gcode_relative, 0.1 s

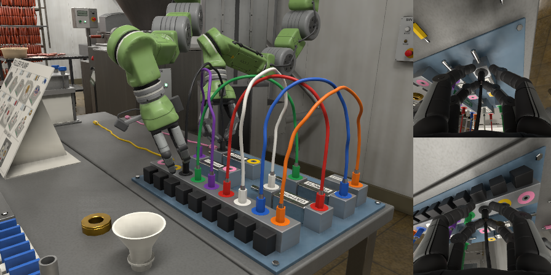R 589 -288 82, -4 33 -94, -99 -13 -1, 23, tips 18 -19 146, 18 20 146, -18 16 146, -18 -3 146. L 410 -155 81, 34 3 -94, -13 99 -1, 23, tips 18 20 147, 18 -19 146, -18 -11 147, -18 8 146. Base. Camera 1322 -343 355, -95 15 -29, 16 99 0

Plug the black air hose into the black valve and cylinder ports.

T1 G91 G1 X0.0 Y0.0 Z0.0 A0.0 B0.0 C0.0 S18.7
T1 M100 (middle) 0.0 12.0 5.0
T1 M100 (ring) 0.0 -21.5 8.5
T2 G91 G1 X0.0 Y0.2 Z-0.4 A0.0 B0.0 C0.0 S18.7
T2 M100 (middle) 0.0 -18.0 7.5
T2 M100 (ring) 0.0 19.0 7.5
